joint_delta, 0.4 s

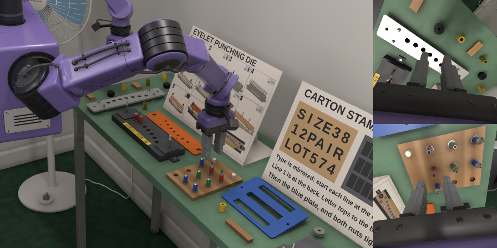R joints 128 30 30 97 -38 -63 -46, 527 -229 87, 0 0 -100, -98 -18 0, 32. L joints 154 21 0 117 -19 -46 -27, 442 305 122, 0 0 -100, 81 59 0, 26. Torso joints 708. Base. Camera -154 -1363 902, 40 77 -49, 90 -42 8

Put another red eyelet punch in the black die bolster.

R480501498493482516496500 L498499500500499502500500 T501 B500500500
